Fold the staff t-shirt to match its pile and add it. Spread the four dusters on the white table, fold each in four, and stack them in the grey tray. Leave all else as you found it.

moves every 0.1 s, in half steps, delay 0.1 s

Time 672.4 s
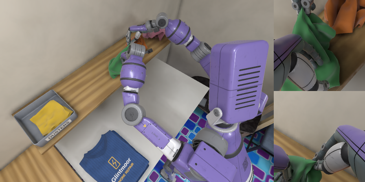C556 R488640430457587476412466533000t513543624i522551626m503549626r487546622e592642412 L489663407501600500552500415035t515478624i521428625m504428625r487428622e496645317

L504518516
L503520511
L500520506
L501518501
L500516500
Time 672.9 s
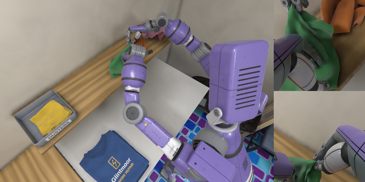C556 R488640430457587476412466533000t513543624i522551626m503549626r487546622e592642412 L489667409501600500552500415035t515478624i521428625m504428625r487428621e497647319

hold
hold
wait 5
L500502500
L500504500
L500508500
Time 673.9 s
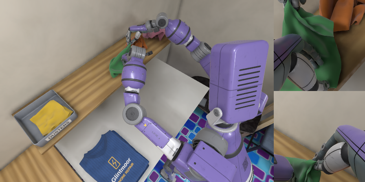C556 R488640430457587476412466533000t513543624i522551626m503549626r487546622e592642412 L489669409500600500552500415035t515478624i521428625m504428625r487428621e497648318

L500508500
L500508500
L500510500
L500510500
L500510500
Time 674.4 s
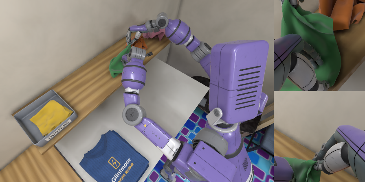C556 R488640429457587476412466533000t513543624i522551626m503549626r487546622e592642412 L489670409500600501552501415034t515478624i521428625m504429625r487428622e497649318

hold
hold
Lm500499500
hold
hold
Lm501499501
L500510500
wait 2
Lm500498501
Lt500496500i500504500m499504500r500505500
hold
Li500505500m500504500r500505500
L501510499t500497500i500505500m500504500r500505500
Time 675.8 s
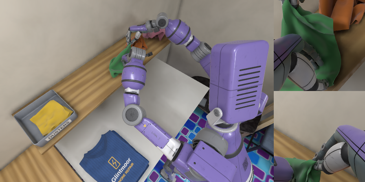C556 R488640430457587476412466533000t513543624i522551626m503549626r487546622e592642412 L489670409500600501552501415029t515475624i521431625m504432625r487432622e497650318

Lt500497500i500505500m500504500r500505500
Li500505500m500504500r500505500
Lt500497500i500505500m500504500r500505500
Lt500497500i500505500m500504500r500505500
Lt500496500i500505500m500504500r500505500
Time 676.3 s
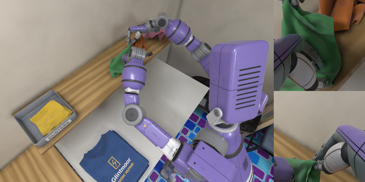C556 R488640430457587476412466533000t513543624i522551626m503549626r487546622e592642412 L489670409500600501552501415020t515472624i521436626m504437625r487440622e497649318

Lt500496500i500506500m500504500r500505500
Lt500496500i500506500m500504500r500505500
Lt499496500i500506499m500504500r500505500
L501510499t499496500i500506499m500504500r500505500
Lt500496500i500506500m500504500r500505500
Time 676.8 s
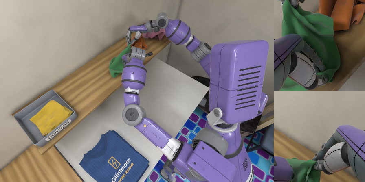C556 R488640430457587476412466533000t513543624i522551626m503549626r487546622e592642412 L489670409500600501552501415008t515466624i521444625m504443625r487447622e497649318

Lt500496500m500504500r500505500
Lt500495500i500505500m500504500
Lt500494500i500502499m500505500
L500510500t500493500m500505500
Lt500498499m500506500
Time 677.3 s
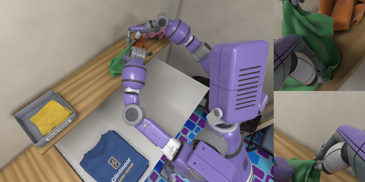C556 R488640429457587476412466533000t513543624i522551626m503549626r487546622e592642412 L489670409500600501552501415001t515464625i521448626m504447626r487453622e497649318

Lt501488496i499508497m500503498
L500510500t503470488i498518493m501508496
Lt506456477i497525487m501511493
Lt507451472i496528485m501513492
hold
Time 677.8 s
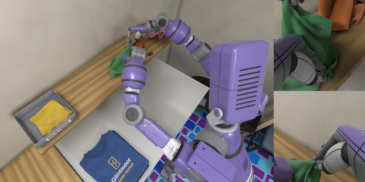C556 R488640429457587476412466533000t513543624i522551626m503549626r487546622e592642412 L490669409500600500552500415000t515463625i522449626m502450625r487453622e497649318

hold
hold
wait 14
R501500499 L497500497
R506498494 L496486490
R513498490 L495468483
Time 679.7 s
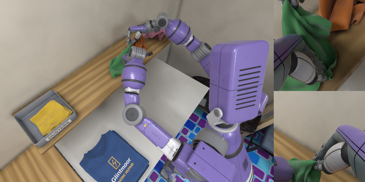C556 R488640429457587476412466533000t513543624i522551626m503549626r487546622e593642412 L489669409500600500552500415000t516462625i522448626m507449625r487453622e497649318

R519496485 L494452476
R522498482502500496500 L492448469504500502500
R522500479503502494500 L491452464508498500500
R522500477504504493500 L488456462513498496500
R523500475504506490500 L487454457517498495500
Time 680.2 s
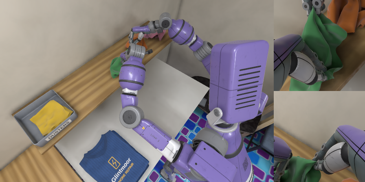C556 R493640426458588478412467533000t513543624i522551626m503549626r487546622e597642414 L488659403500600503552503415000t516462625i522448626m507449625r487453622e493645313

R525500474506504489500 L488458456518496496500
R528500471506504489500e523484503 L490460454518496496500
R531500468504504490500e525484503 L493464455517498495500e474504450
R532500467503504492500 L494466453516498496500
R533498463503504494500 L500466453
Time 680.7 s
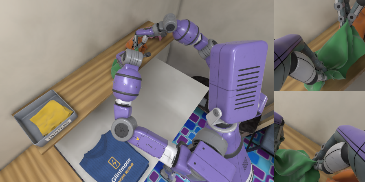C556 R500640419465592484411473536000t513543624i522551626m503549626r487546622e604639415 L485648392504598519555514418000t516462625i522448626m507449625r487453622e486647301

R538506461 L503478456503500497500
R532502467 L507480466
R526504475 L508486473
R513504485 L505494485
hold
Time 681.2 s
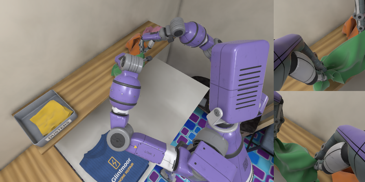C556 R508640410467593486411474538000t513543624i522551626m503550627r487546622e611639416 L486642382505597524555517419000t516462625i522448626m507449625r487453622e483646293

R500500500
hold
hold
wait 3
R501500501 L500500497
R504500502 L499500493
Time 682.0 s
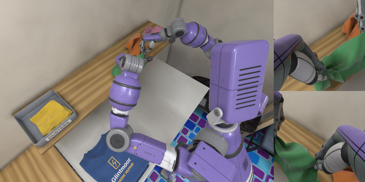C556 R509640410467593486411474537000t513543624i522551626m503550627r487546622e611639416 L486641381505597523555517418000t516462625i522448626m507449625r487453622e483646293

R507500502 L497500491
R508500503 L497500491
R508500503 L499500493
R508500503 L499500493
R507500502 L497500491
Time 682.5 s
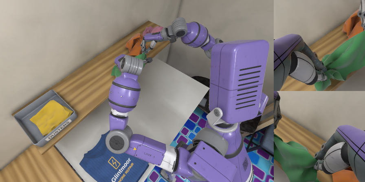C556 R510640410467593486411474537000t513543624i522551626m503550627r487546622e613640417 L486641379505597523555517418000t516462625i522448626m507449625r487453622e482647292

R507500502 L497500491
R507500502 L497500491
R508500503 L497500491
R508500503 L499502490
R508500503 L499502490
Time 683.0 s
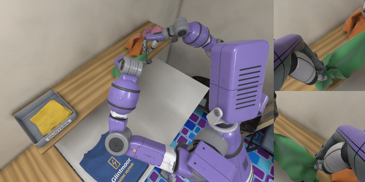C556 R512640411467593486411474537000t513543624i522551626m503550627r487546622e614640417 L485641377505597523555517418000t516462625i522448626m507449625r487453622e482647290

R506500503 L497500491
R506500503 L497500491
R507500504 L499500493
R508500503 L499500493
R508500503 L497500491
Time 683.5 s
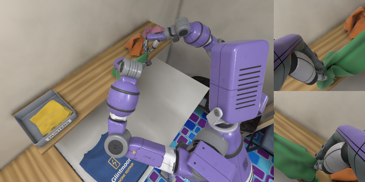C556 R514640411467593486411474537000t513543624i522551626m503550627r487546622e616640417 L485641375505597523555517418000t516462625i522448626m507449625r487453622e481648288

R508500503 L497500491
R508500503 L497500491
R508500503 L497500491m498514492
R508500503 L497500489
R500500500 L500500500
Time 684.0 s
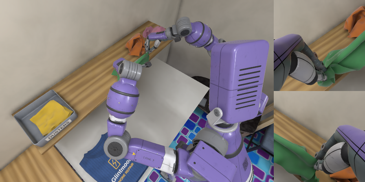C556 R516640412467593486411474537000t513543624i522551626m503550627r487546622e618641417 L484641373505597523555517418000t516462625i522448626m507449626r487453622e481648287

L500500506
hold
hold
Lm500508495
R500500500
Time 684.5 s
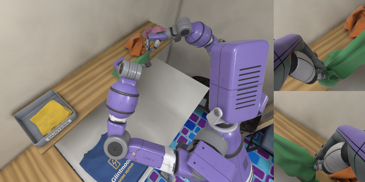C556 R516640412467593486411474537000t513543624i522551626m503550627r487546622e618641417 L484641374505597523555517418000t515459624i523447627m505455623r487453622e481648287

hold
Lt507459474
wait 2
Lt507461475
hold
Li494532483
B495500500
B482500501
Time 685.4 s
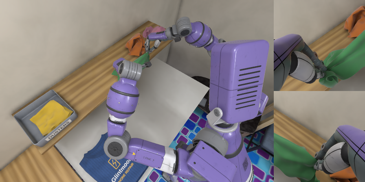C556 R516640412467593486411474537000t513543624i522551626m503550627r487546622e618641417 L484641373505597523555517418000t514455623i523446627m504454623r487453622e481648287

B466500502
B453499503
B448499503
B451499503
B462499503
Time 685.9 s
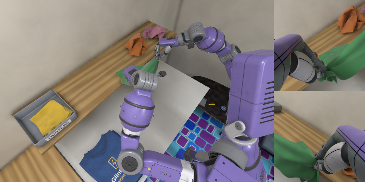C556 R531640398467593485411474537000t513543624i522551626m503550627r487546622e630641406 L500641359505597523556517419000t514455623i523446627m504454623r487453622e494648275

B479500502
hold
hold
hold
hold
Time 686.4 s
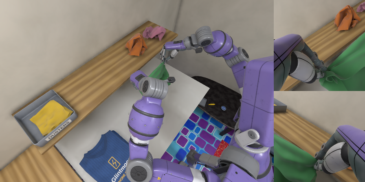C556 R535641393467593485410475536000t513543624i522551626m503550627r487546622e637641399 L504642354505597523556517419000t514455623i523446627m504454623r487453622e502648267

hold
hold
hold
hold
hold
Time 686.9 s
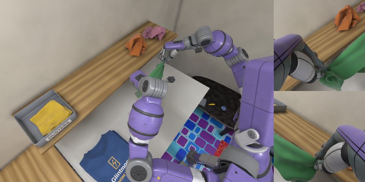C556 R535640393467593485410474536000t513543624i522551626m503550627r487546622e637641399 L504641354505597523556517419000t514455623i523446627m504454623r487453622e502648267

hold
hold
hold
hold
hold
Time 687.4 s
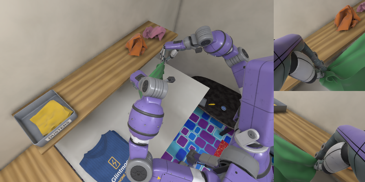C556 R535640393467593485410474536000t513543624i522551626m503550627r487546622e637641399 L505641354505597523556517419000t514455623i523446627m504454623r487453622e502648267

hold
hold
hold
hold
hold
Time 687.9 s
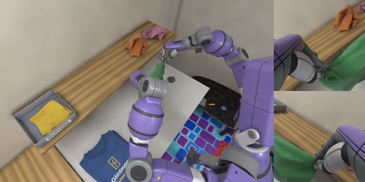C556 R535640393467593485410474536000t513543624i522551626m503550627r487546622e637641399 L505641354505597523556517419000t514455623i523446627m504454623r487453622e502648267

hold
hold
hold
hold
hold
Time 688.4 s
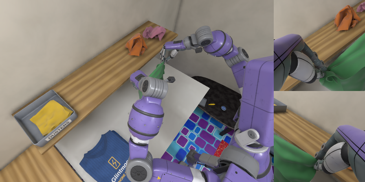C556 R535640393467593485410474536000t513543624i522551626m503550627r487546622e637641399 L505641354505597523556517419000t514455623i523446627m504454623r487453622e502648267

hold
hold
hold
hold
hold
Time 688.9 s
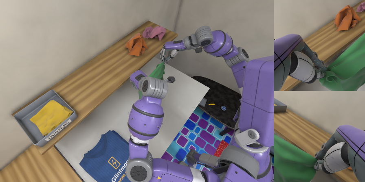C556 R535640393467593485410474536000t513543624i522551626m503550627r487546622e637641399 L505641354505597523556517419000t514455623i523446627m504454623r487453622e502648267

hold
hold
hold
hold
hold
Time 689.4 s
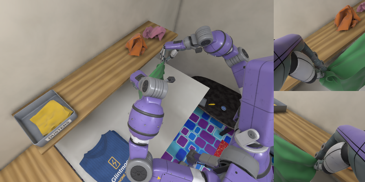C556 R535640393467593485410474536000t513543624i522551626m503550627r487546622e637641399 L505641354505597523556517419000t514455623i523446627m504454623r487453622e502648267

hold
hold
hold
hold
hold
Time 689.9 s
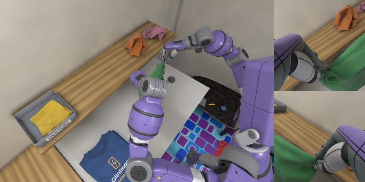C556 R535640393467593485410474536000t513543624i522551626m503550627r487546622e637641399 L505641354505597523556517419000t514455623i523446627m504454623r487453622e502648267

hold
hold
hold
hold
hold
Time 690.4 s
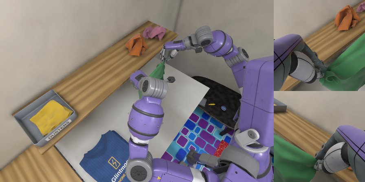C556 R535640393467593485410474536000t513543624i522551626m503550627r487546622e637641399 L505641354505597523556517419000t514455623i523446627m504454623r487453622e502648267

hold
hold
hold
hold
hold
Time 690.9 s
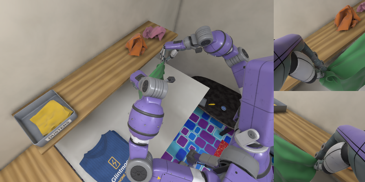C556 R535640393467593485410474536000t513543624i522551626m503550627r487546622e637641399 L505641354505597523556517419000t514455623i523446627m504454623r487453622e502648267

hold
hold
hold
hold
R494504500500506500500 L496506501500502500500
R489512500499512499500 L490512504500504500500
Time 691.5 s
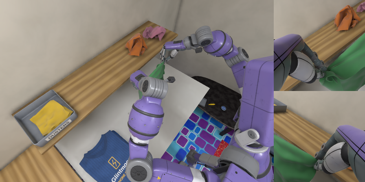C556 R535640393467593485411474537000t513543624i522551626m503550627r487546622e637641399 L505641354505597523556517419000t514455623i523446627m504454623r487453622e502648267

R482520498500518497500 L483518505500508500500
R477526499499524496500 L480524505501510501500
R476526498499526496500 L479528507501512501500
R477528499499528496500 L479530507501512501500
R477528499500528494500 L479530507501512501500
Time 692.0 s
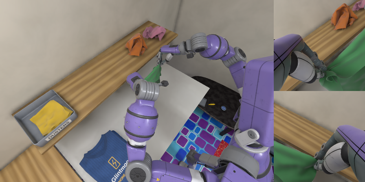C556 R530646393468594490418478553000t513543624i522551626m503550627r487546622e633640399 L500647356506597523549517415000t514455623i523446627m504454623r487453622e501652266

R477530499500528494500 L481530507501512501500
R479528498499526496500 L481530507501512501500
R482530498499526496500 L483530505501510501500
R483530500499528496500 L484530504501510501500
R483530500499528496500 L484530504501512501500
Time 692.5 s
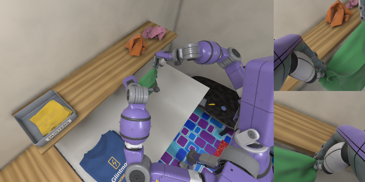C556 R525654393470595497433481572000t514543624i522551626m503550627r487546622e625640398 L495655357507597523540519410000t514454623i523446627m504454623r487453622e501657264

R484530501499528496500e469492491 L484532504500512500500
R484532501499526496500e469496491 L486532505500512500500
R486532500499526496500e465500489 L486534505501512501500
R487532501499526496500 L486532505501512501500
R487532501499528496500 L487534504501512501500
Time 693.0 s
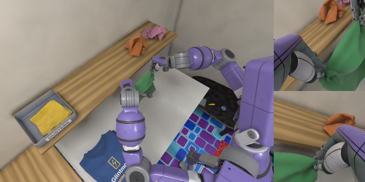C556 R522662393474596502451485586000t514543624i522551626m503549627r487546622e616640396 L492663358509597523530520407000t514454623i523446627m504454623r487453622e501662263

R489534500499528496500 L489536505501512501500
R489534500499528496500 L487538504501512501500
R489534500497528497500i495471484 L489536503500512500500
R490534501497528497500 L491538503500512500500
R490534501497526494500 L490536504501512501500
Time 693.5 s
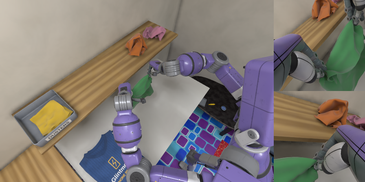C556 R519670394478597506474488596000t514543624i522551626m503550627r487546622e607642392 L489673359511597522519520404000t514454623i523446627m504454623r487453622e502667263

R493526501499520496500 L491530503501510501500
R494520500499516499500 L496520501501506501500
L499510501
L500504500500502500500
hold
